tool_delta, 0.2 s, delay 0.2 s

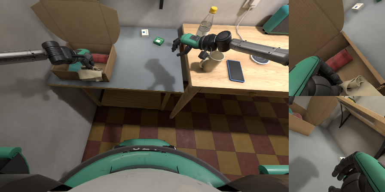R 177 427 493, -29 92 26, -68 -39 62, 20, tips 15 29 124, 21 64 125, 4 64 125, -12 65 122, -27 67 110. L -289 462 421, 0 100 6, -7 6 -100, 0, tips 11 -41 125, 19 -52 126, 3 -52 126, -12 -47 122, -27 -48 110. Base. Head 0 55. Camera 543, 0 89 46, 100 0 0

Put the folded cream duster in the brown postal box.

R500500500t500500500i500500500m500500500r500500500l500500500 L502495509500500500500t507470486i501517493m501509495r500500500l500500500 B500500500
